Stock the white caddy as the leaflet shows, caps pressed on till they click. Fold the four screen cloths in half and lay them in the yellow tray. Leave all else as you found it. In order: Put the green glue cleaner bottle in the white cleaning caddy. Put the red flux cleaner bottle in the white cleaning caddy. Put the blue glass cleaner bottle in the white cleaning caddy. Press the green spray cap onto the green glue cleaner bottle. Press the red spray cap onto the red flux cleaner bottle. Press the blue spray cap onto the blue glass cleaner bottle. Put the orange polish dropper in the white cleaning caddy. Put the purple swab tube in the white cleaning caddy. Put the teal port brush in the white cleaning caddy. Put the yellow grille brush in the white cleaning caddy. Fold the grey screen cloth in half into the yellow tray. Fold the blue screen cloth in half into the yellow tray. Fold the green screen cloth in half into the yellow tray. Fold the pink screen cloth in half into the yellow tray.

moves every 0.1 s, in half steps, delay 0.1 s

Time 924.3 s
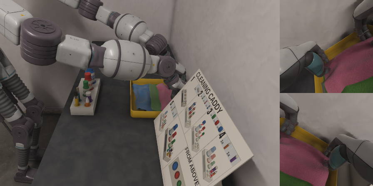C533 R556651448500600500600500503019t521538653i530578655m506577655e426563410 L554649497500600500400500497017t522460653i530423655m506423654e435566560

hold
hold
L500502500
Lt499502500
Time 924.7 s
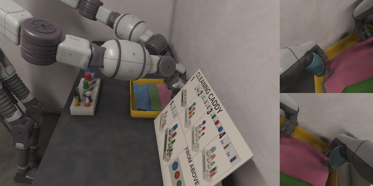C533 R556651448500600500600500503019t521538653i530578655m506577655e426563410 L554649497500600500400500497018t522461654i530423655m506423654e435565560

L500502500501500502500
R500502500501500502500 L500504500499500504500
R500504500501500504500 L500504500500500506500
R500504500 Lt500502500
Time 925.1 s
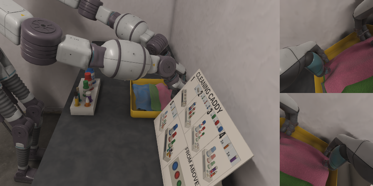C533 R556651448499600500600501503019t521538653i530578655m506577655e426563410 L554649497497600500400497497018t521461653i530423655m506423654e435565558

R500504500
L498502501
hold
hold
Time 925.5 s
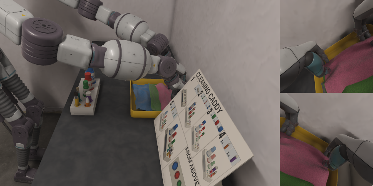C533 R556651448498600500600502503019t521538653i530578655m506577655e427563411 L554649497496600500400496497019t521462653i530423655m506423654e435565557

Lt501501500
Rt501500501i500499500m500499500 Li500501500
Rt500504500i500495500m500495500 Lt500497500i500505500m500503500
R500504500t500505500i500494500 Lt500496501i500506500m500504501
Rt500506500i500494500m500494500 L502504499t500496500i500506499m500504500
Rt500505500i500494500m500494500 Lt500495500i500506500m500505500
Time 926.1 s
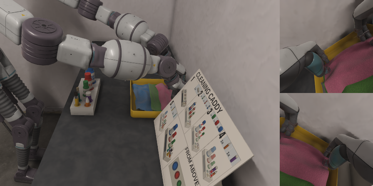C533 R555651448498600500600502503011t521541653i530573655m506573655e427563411 L554649497496600500400496497013t521460654i530428655m506426655e435565557

Rt500505500i500494500m500494500 Lt500494500i500505500m500505500
Rt500506499i500493499m500494499 Li500505500m500505500
Rt500507499i500493499m500494499 Lt500494500i500506500m500506500
Rt500506499i500494499m500494499 Lt500493499i500506499m500506499
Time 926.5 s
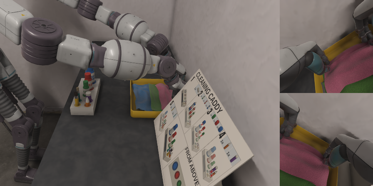C533 R555651448498600500600502503000t521545654i530566655m506566655e427563411 L554649497496600500400496497003t521455654i530433655m506431655e435565557

Rt501503499i500496499m500499499 Lt500493499i500506498m500506499
Rt502516495i499490496m501495498 Lt500493499i500505499m500506500
R501504497t503528490i499483493m501491496 Lt500495499m500501500
Rt504534485i499479490m501489494 Lt501483494i499513496m500504498
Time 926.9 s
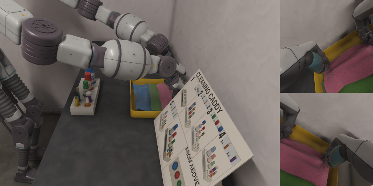C533 R555651448498600500600502503000t521546654i530564655m506564654e427563411 L554649497496600500400496497000t522452654i530436655m506437655e435565557

Lt503472488i498519492m501508495
R502504499t504533486i498478490m501491495 L501504502t504467485i498523490m501510495
hold
Li495519491
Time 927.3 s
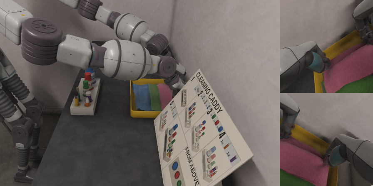C533 R556651448498600500600502503000t521548653i530563655m506562654e427563411 L554649497496600500400496497000t521448653i532440654m506438654e435565557

Li497521490
L502504499t505469486
L500508500
Lm501510494
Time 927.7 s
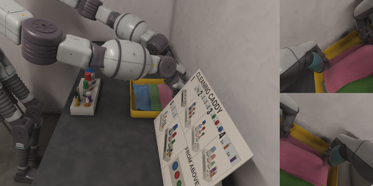C533 R556651448498600500600502503000t522549653i531563655m507562654e427563411 L554649497496600500400496497000t519448653i530439654m506437655e435565557

hold
R502506499 L500504500
hold
L503504501
L503506501
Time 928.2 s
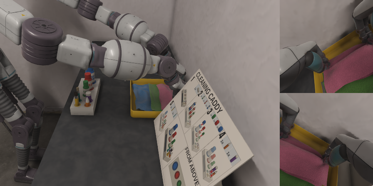C533 R556651448498600500600502503000t522549653i532563655m507562654e427563411 L554649497496600500400496497000t519448653i530439654m505437654e435565557

hold
hold
hold
L501494502t506471487i498520491m502509496
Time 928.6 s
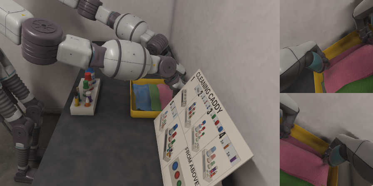C533 R556651448498600500600502503000t522549653i532563655m507562654e427563411 L554649497496600500400496497000t519448653i530439654m505437654e435565556

L499488503499500503500t504483493i499508496m501502498
R499504498 L501488502499500504500t502503499i500492500m500490500
L500492500t501514500i501484500m500487500
L499496498501500504500t502517501i500486501m500485501
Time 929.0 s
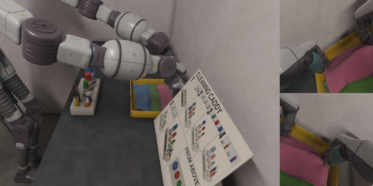C533 R556651448498600500600502503000t522549653i532563655m507562654e427563411 L553647497494600500400494497000t520448652i530435654m506432654e435564558

Lt501512501i499489500m500492500
L500502500499500503500i499496500
L500506500
L500508500
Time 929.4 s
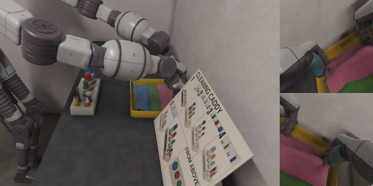C533 R556651448498600500600502503000t522549653i532563655m507562654e427563411 L553647497493600500400493497021t521463653i530421655m506421654e436563557

L500508500m500500501
L502508499
L501508497
L499506498
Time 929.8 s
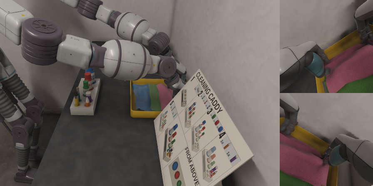C533 R556651448498600500600502503000t522549653i532563655m507562654e427563411 L553648497493600499400493497022t521463653i530421655m506421655e435564556

hold
hold
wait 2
L500504500t500499501
L500506500
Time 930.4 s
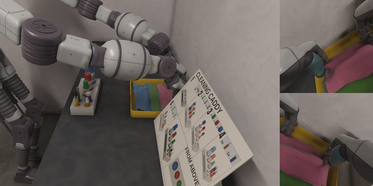C533 R556651448498600500600502503000t522549653i532563655m507562654e427563411 L553649497493600500400493497022t521463653i530421655m506421655e435564555

L500506500
L500508500
hold
hold
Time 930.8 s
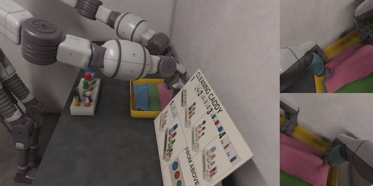C533 R555651448498600500600502503000t522549653i532563655m507562654e427563411 L553649497493600499400493497020t521462654i530422655m506421655e435564555

L500506500
Lt500501500
R502504499 Lt500501499
hold
Lt500497500i500502500m500502500
L500506500501500502500t500496500i500505500m500505500
Lt500496500i500505500m500505500
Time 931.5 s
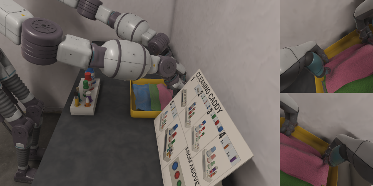C533 R556651448498600500600502503000t522549653i532563655m507562654e427563411 L553649497493600499400493497020t521462653i530422655m506422655e435564555

L500506500501500502500t500495500i500505500m500505500
L501506502501500502500i500505500m500505500
Lt500495500i500505500m500506500
L503506501501500502500t500494500i500506500m500506500
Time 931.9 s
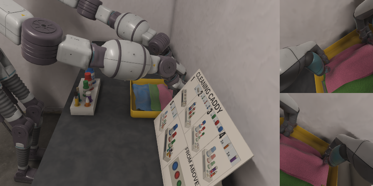C533 R556651448498600500600502503000t522549653i532563655m507562654e427563411 L553649497492600500400492497008t521457654i530429655m506428655e435564554

Lt500494500i500506500m500506500
L500506500501500502500t500494500i500506500m500506500
Lt500493499i500506499m500506499
Lt500495499m500503499
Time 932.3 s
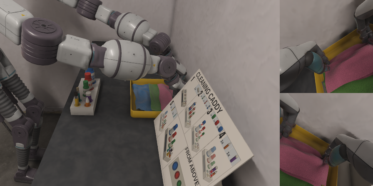C533 R556651448498600500600502503000t522549653i532563655m507562654e427563411 L553649497491600500400491497000t521454654i530434656m506434655e435563552

Lt501483495i499511496m501505498
Lt503472489i499519492m501508495
Lt504463484i498525489m501511494
Li497524489
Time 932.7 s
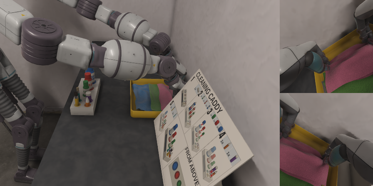C533 R556651448498600500600502503000t522549653i532563655m507562654e427563411 L553649497491600500400491497000t522452654i532436655m506438654e435563552

Lt504466485
hold
hold
hold
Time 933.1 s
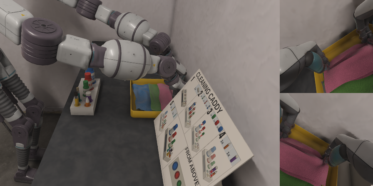C533 R556651448498600500600502503000t522549653i532563655m507562654e427563411 L553649497491600500400491497000t520451654i530436655m506439654e435563552

hold
R500500500 L501500502
R500494500 L501496502
R502488499 L501490502
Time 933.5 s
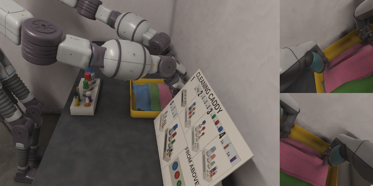C533 R555651448498600500600502503000t522550653i532563655m507562654e427563411 L553649497491600500400491497000t520451654i530436655m506439654e435563552

R502486499 L500486500
R497484499 L498482501
R494486500 L496484499e507490519
R496484499 L496484501e507486521
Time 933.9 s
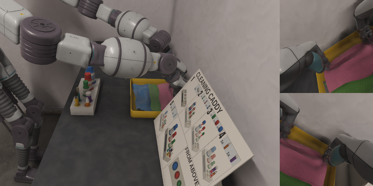C533 R555647448498600500600502503000t522550653i532563655m507562654e426562409 L553646497491600500400491497000t520451654i530436655m506439654e436563555

R496484501 L496484499e507486519
R496484499 L496484501
R496486499 L496486499
R497484499 L496484499
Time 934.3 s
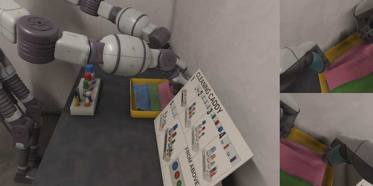C533 R555644448498600500600502503000t522550653i532563655m507562654e426560406 L552642497491600500400491497000t520451654i530436655m506439654e437560560

R498484501 L497482499
R498492501
R498498501
hold
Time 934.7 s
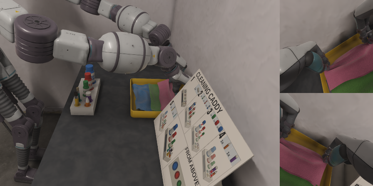C533 R554641448498600500600502503000t522550653i532563655m507562654e425559405 L552639497491600500400491497000t520451654i530436655m506439654e438559562

L500500500
hold
hold
R497496499 L496496501
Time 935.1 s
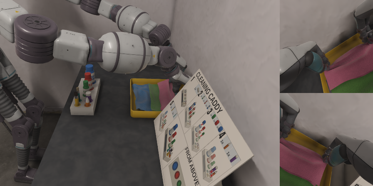C533 R554641448498600500600502503000t522550653i532563655m507562654e425559405 L552639497491600500400491497000t520451654i530436655m506439654e438559562

R494490500 L494490500499500498500
R491482499499500498500 L491484499499500496500
R489480499 L489480498499500496500
R489478499499500498500 L490478501501500496500
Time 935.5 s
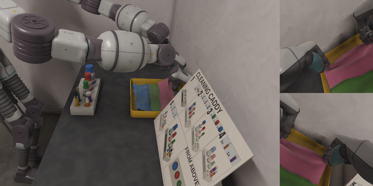C533 R553638448499600500600501503000t522550653i532563655m507562654e424558403 L550637497492600500400492497000t520451654i530436655m506439654e438559566

R490478501 L489478499501500496500
R489478499499500498500 L487480500501500496500
R487480498e490486478 L487480500501500496500
R487478500501500497500e490486478 L487478500499500496500
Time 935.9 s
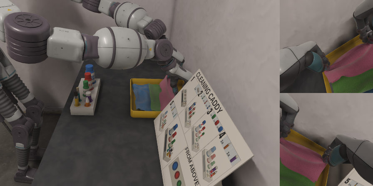C533 R550633448501600499600499503000t522550653i532563655m507562654e422556398 L548631497497600500400497497000t520451654i530436655m506439654e438558574

R487478498 L485480501499500496500
R487478498501500497500 L485480499501500496500e501490527
R485480501501500496500 L485480499501500496500e500490525
R485482499 L485480499501500496500e500492523
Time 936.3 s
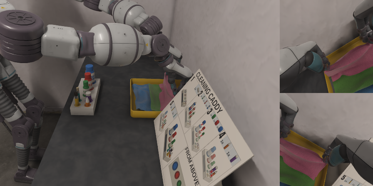C533 R548628448503600500600497503000t522550653i532563655m507562654e419554394 L545627497501600500400501497000t520451654i530436655m506439654e439557580

R485480499499500496500 L485480501501500496500
R484480501501500496500 L485480499499500496500
R483482500 L485482499499500496500
R482482498501500497500 L484482501501500496500
